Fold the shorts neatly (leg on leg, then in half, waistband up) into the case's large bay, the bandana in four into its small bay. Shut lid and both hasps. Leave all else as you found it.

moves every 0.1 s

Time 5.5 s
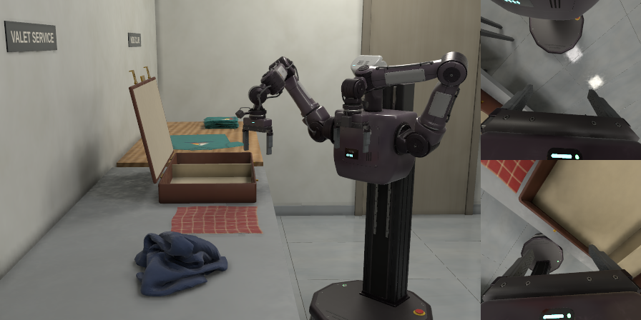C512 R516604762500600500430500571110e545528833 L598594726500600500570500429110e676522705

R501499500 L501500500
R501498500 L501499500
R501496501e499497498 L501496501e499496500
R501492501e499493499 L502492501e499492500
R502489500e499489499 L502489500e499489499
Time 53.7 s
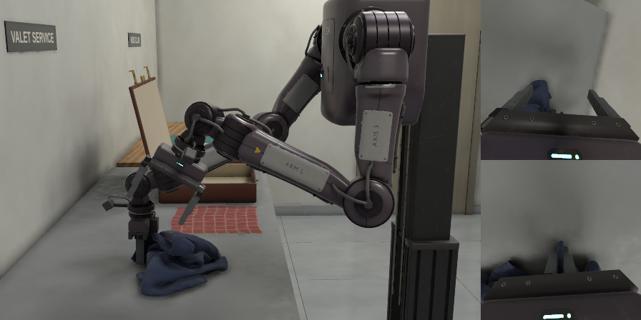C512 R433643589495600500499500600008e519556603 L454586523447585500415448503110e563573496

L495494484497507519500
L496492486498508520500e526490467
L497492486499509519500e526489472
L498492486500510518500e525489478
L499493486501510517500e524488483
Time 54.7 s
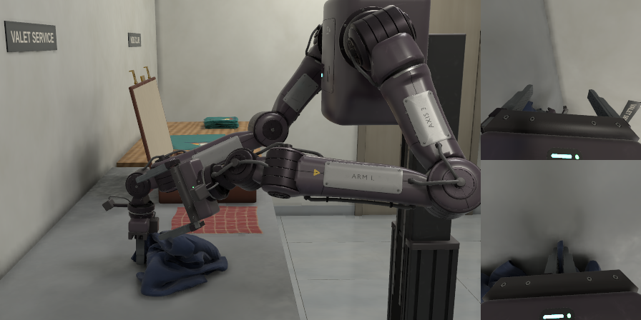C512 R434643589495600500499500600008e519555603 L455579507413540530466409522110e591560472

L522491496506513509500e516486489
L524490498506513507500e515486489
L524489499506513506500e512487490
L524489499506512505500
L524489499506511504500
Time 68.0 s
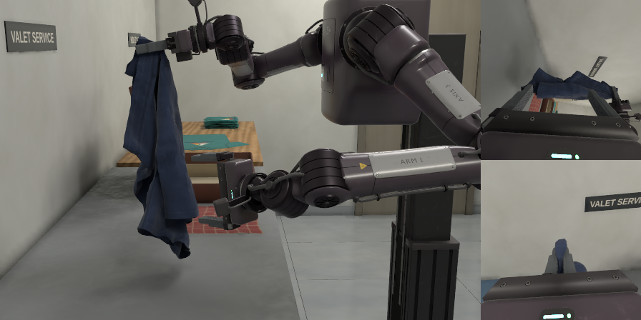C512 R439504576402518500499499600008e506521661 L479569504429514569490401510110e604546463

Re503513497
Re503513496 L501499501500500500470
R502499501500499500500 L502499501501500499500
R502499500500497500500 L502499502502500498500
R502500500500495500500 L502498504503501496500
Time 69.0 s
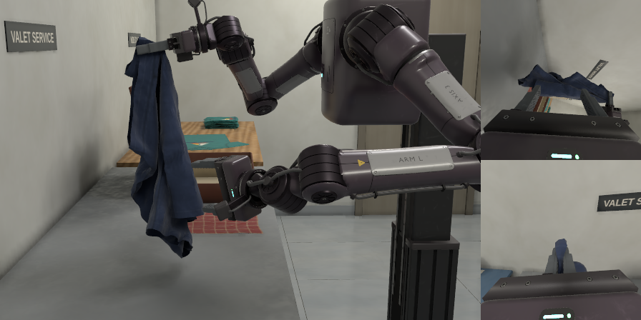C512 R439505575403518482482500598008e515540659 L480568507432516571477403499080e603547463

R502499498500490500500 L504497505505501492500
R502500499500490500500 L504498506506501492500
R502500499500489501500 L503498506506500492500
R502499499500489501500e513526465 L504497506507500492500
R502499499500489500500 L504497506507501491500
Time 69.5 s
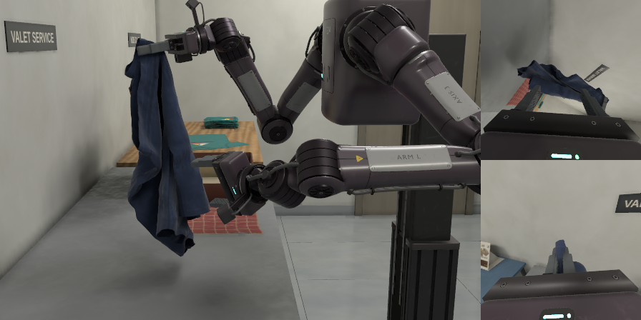C512 R440505573409517462462500592007e525559643 L482567510435518574461409488080e603547463

R502499499500488500500 L504497507507501491500
R503501498500487500500 L504497507507501491500
R503501498500487499500 L504497507507501490500
R504499499500487499500 L505496508507501490500
R504499499500487500500 L505496508508500490500
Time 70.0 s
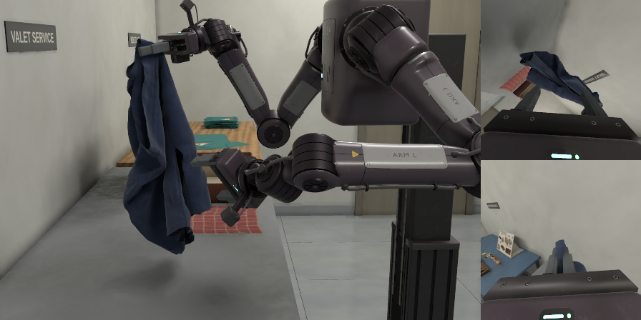C512 R441505572421517441440500580007e524560634 L483566513440519578445420477080e601548463

R504500498500487500500 L504497507508500490500
R504500498500486500500e493491512 L504497507508501490500
R504499499500486500500e493489520 L504497507507501490500
R504499500500487500500e494487524 L504497507507501490500
R504500500500487500500e495487523 L505496507507501490500
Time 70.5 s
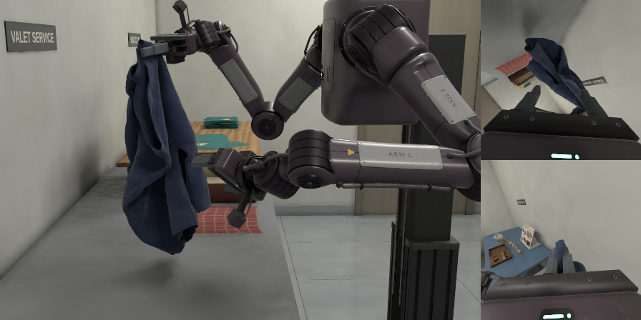C512 R442506571438517423422500563007e521556642 L485565516445519581430437467080e599549463

R504500499500487500500e495486522 L505496507507500491500
R504499499500488500500e494485520 L504497507507500491500
R504499499500488500500e494487514 L504497506507501491500
R504500499500488500500e494488511 L504497505507501491500
R504500499500489500500e494486513 L504497505507500492500
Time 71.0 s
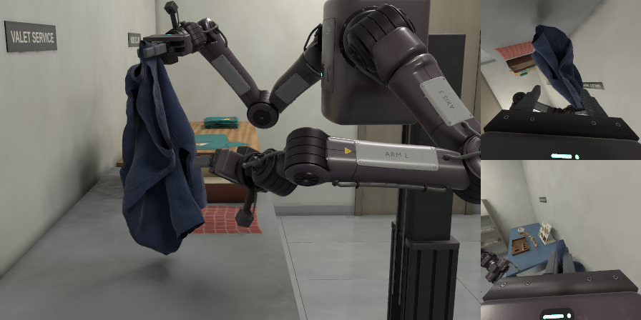C512 R443507570458517411410500543007e518548652 L486563519449517584420456460080e598551464

R504499500501490500500e494485515 L504497506506500492500
R505499500500490501500e494484514 L504497506506501493500
R504499500500490501500e495485511 L504497505505501493500
R503500500500491500500e494486507 L503497504505500493500
R503499500500492500500 L502498504504500494500
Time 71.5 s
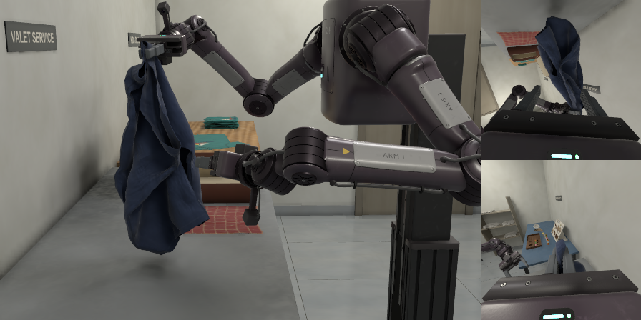C512 R444507569475517405403500526007e516541659 L488562522451515586415472456080e597552465

R504499500500493500500e494489505 L503498503504501495500
R504499500500494500500e495489505 L503498503504501496500
R503499501501495500500 L503498503503500497500
L502498502502500498500
R502499500500499500500
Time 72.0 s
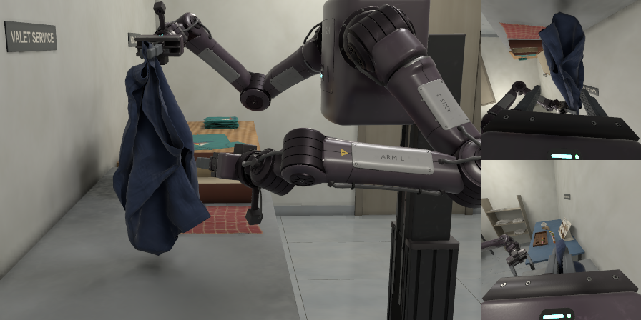C512 R445507569483518403402500517007e513536660 L488561523453513587413480456080e597553465

hold
hold
hold
hold
hold
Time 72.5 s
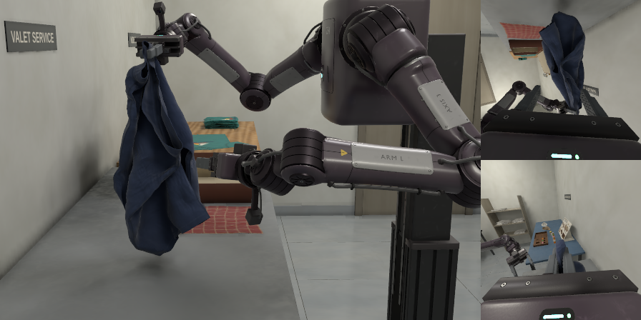C512 R445507569483517403401500517007e513536660 L488561523453513587413480456080e597553465

L502499500
hold
L502500500
hold
hold
hold
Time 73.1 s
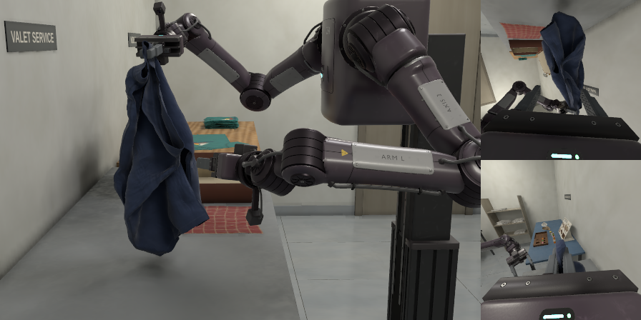C512 R445507569483517403401500517007e513536660 L488561523453513587413480456080e597553465

hold
hold
hold
hold
hold
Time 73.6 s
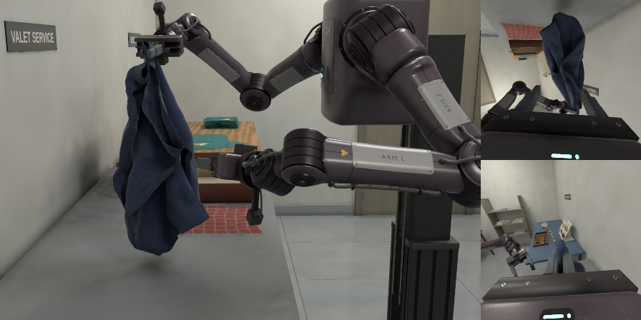C512 R445507569483517403401500517007e513536660 L488561523453513587413480456080e597553465

hold
hold
hold
hold
hold
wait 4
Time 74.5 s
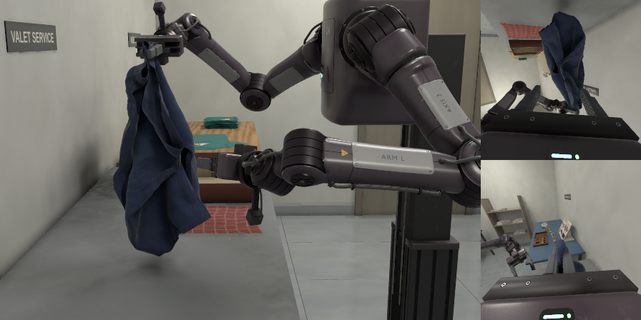C512 R445507569483517403401500517007e513536660 L488561523453513587413480456080e597553465

hold
hold
hold
hold
hold
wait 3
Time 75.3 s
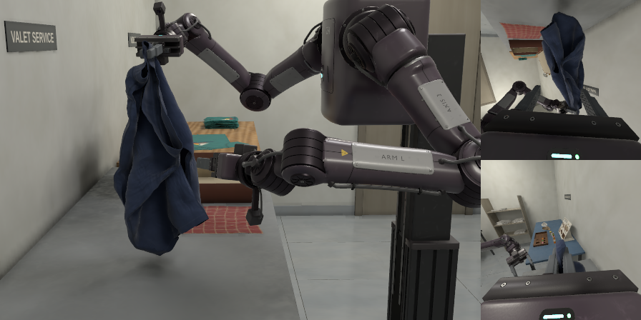C512 R445507569483517403401500517007e513536660 L488561523453513587413480456080e597553465

L499498504501499497490
L496497508503498494500
L493496511505497491500
L491495514506496489500
L490494516507495488500
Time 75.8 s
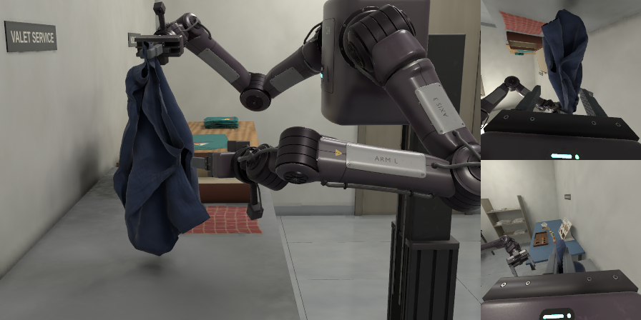C512 R445507569483518403401500517007e513536660 L485560528451514586413495451072e594556468

L489494517508495487500
L489494517508495486500
L488494518508495486500
L487495519507495487500
L487495520507496487500
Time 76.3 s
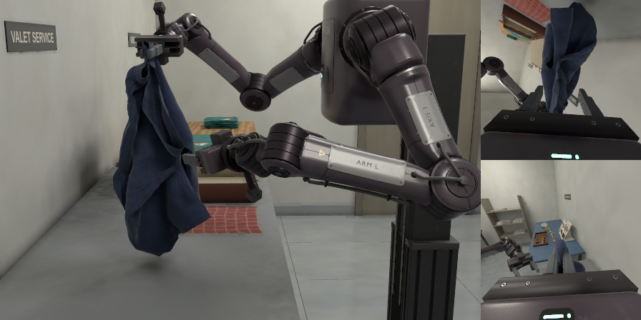C512 R445507569483517403401500517007e513536660 L478557538446515583420525445070e588562473

L487495519507496489500
L488496518505497491500
L489497518503498493500
L489498517502498496500
L490499516
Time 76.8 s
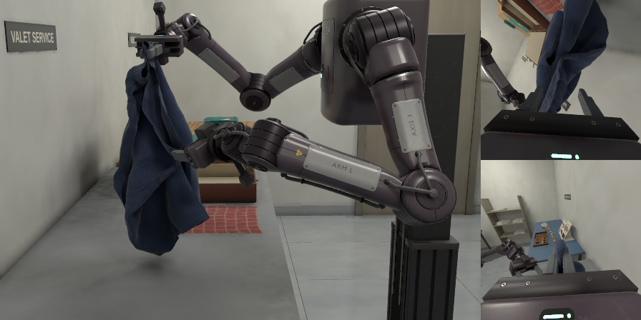C512 R445507569483517403401500517007e513536660 L470556548445516582429542444070e579567479

L491501516
R502499500 L490502516500500500500
L489502517
L490503517
L491503516e486506514
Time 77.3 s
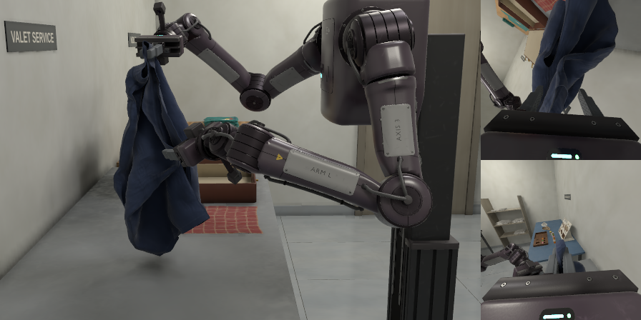C512 R445507569483517403401500517007e513537660 L464557558444516582429542444070e571570483

L492503515e487505513
L492503513
L494502510
L496501508
L498501504
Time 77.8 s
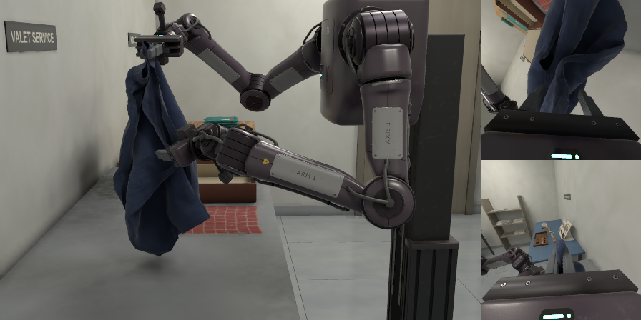C512 R445507569483517403401500517007e513537660 L459559565444516582429542443070e566572488

hold
hold
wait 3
L501499498
hold
hold
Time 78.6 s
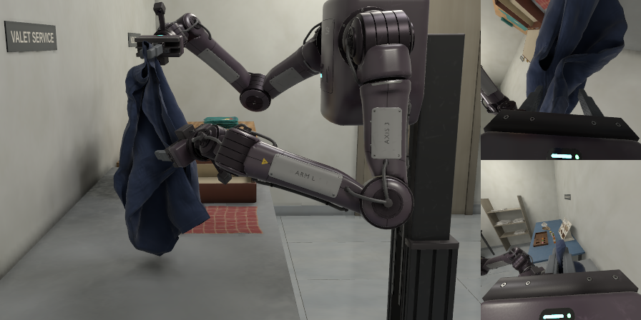C512 R445507569483517403401500517007e513537660 L459559565444516582429542443070e566572488

hold
L502499500500500500460
L502499500500500500460
L501499499500500500460
L501499499
hold
L502500500500500500460
L502500500500500500460
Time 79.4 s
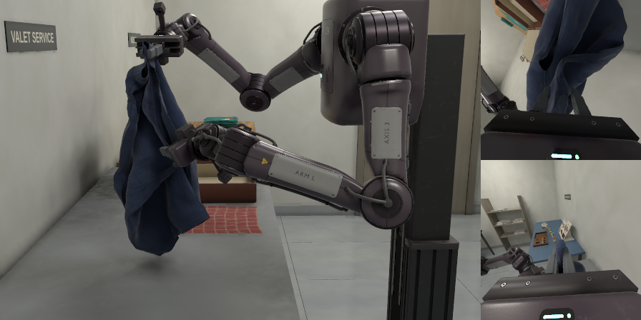C512 R445507569483517403401500517007e513537660 L459559565444516582429542443033e566572488

L501499500501500500467
hold
L501499499
hold
hold
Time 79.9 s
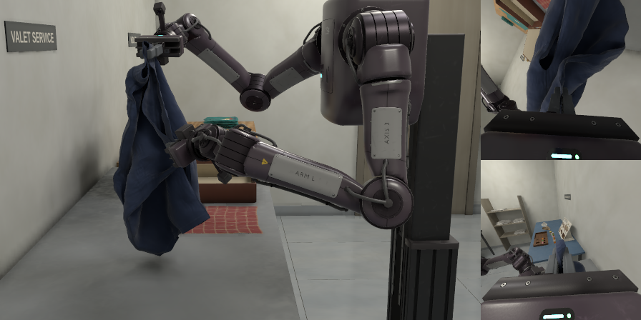C512 R445507569483517403401500517007e513537660 L459559565444516582429543444003e566572489

hold
hold
hold
hold
hold
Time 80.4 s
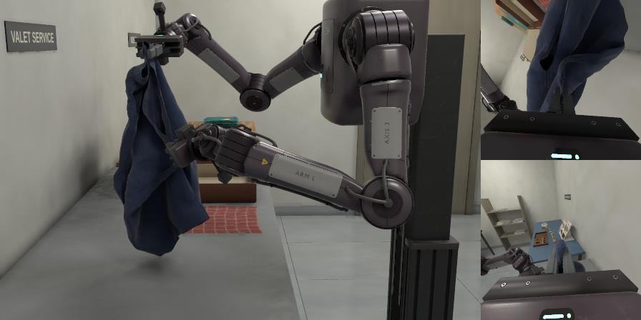C512 R445507569483517403401500517007e513537660 L459559565444516582429543444003e566572489

hold
hold
hold
hold
hold
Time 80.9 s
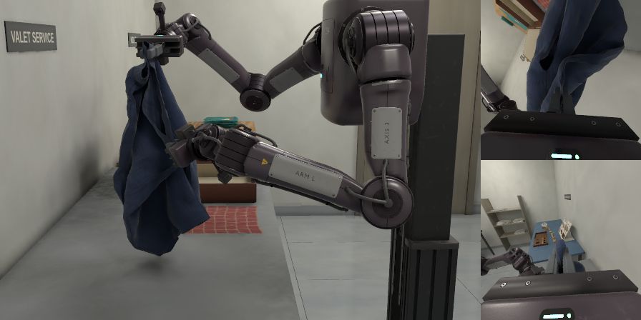C512 R445507569483517403401500517007e513537660 L459559565444516582429543444003e566572489

hold
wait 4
R502502500 L502498498497500502500
R503505501 L501497496495500503500
R504508502 L501495495494501504500
R504509502 L501494494493501504500
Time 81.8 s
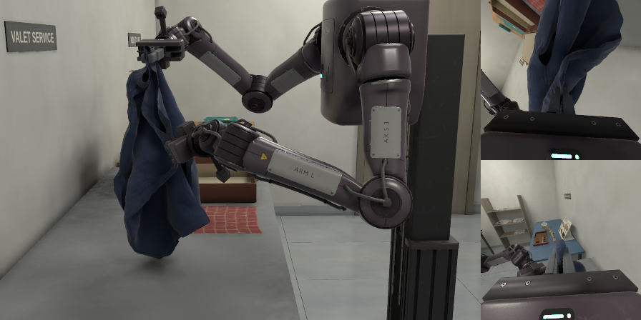C512 R446510570483517403401500517007e515538661 L459558563444519581427535441003e565571487

R504510502 L501494493492501505500
R504512502 L501493492492501506500
R505514503 L501493491491501506500
R505515503 L501493491490501507500
R505515503 L501492490489501508500
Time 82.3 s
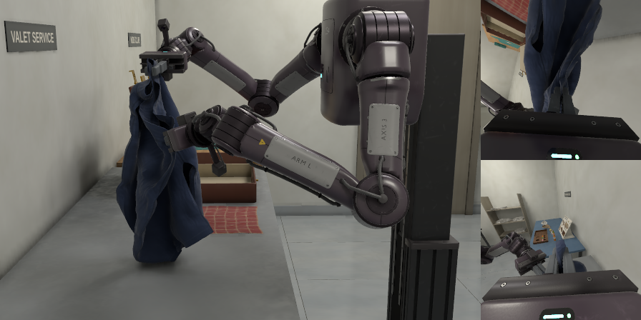C512 R447518572483517403401500517007e519541662 L458554559443527578423515438003e561569481

R505515504500501500500 L501491490488501508500
R505516504 L500491489488501508500
R505517504 L500491489488501508500
R505517504 L501491489487501508500
R505517504 L500490489487501508500
